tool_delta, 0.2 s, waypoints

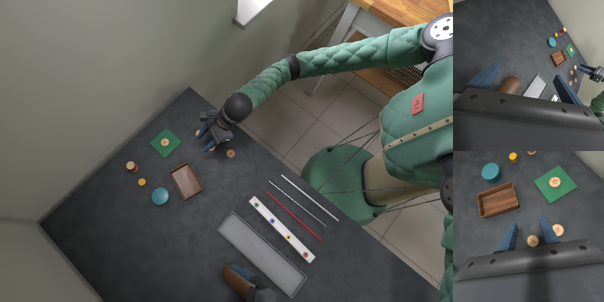R -90 906 342, -59 75 -29, -44 0 90, 45. L 8 784 -115, -64 66 39, 20 -35 92, 110. Camera 978, -1 95 32, 100 1 0

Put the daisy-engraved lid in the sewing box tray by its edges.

R466468476501499500500 L500500500500500500500
